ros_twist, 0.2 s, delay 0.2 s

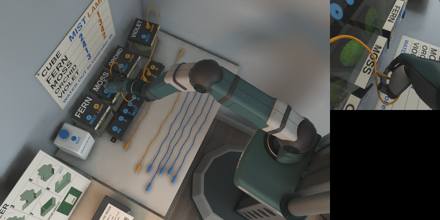R 786 70 155, 76 -48 -44, 54 84 3, 1, tips 18 34 106, 19 56 108, 7 45 62. Base. Camera 253 469 1361, 19 -31 -93, -83 -56 2

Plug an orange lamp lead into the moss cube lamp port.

twist: {linear: {x: 0.000, y: 0.000, z: 0.000}, angular: {x: 0.00, y: 0.00, z: 0.00}}
gripper: {position: 0.000}
thumb: {thumb_x: 0.003, thumb_y: 0.016, thumb_z: -0.011}
index: {index_x: 0.000, index_y: -0.010, index_z: -0.015}
middle: {middle_x: 0.000, middle_y: 0.000, middle_z: 0.000}
cmd_vel: {linear: {x: 0.000, y: 0.000}, angular: {z: 0.00}}
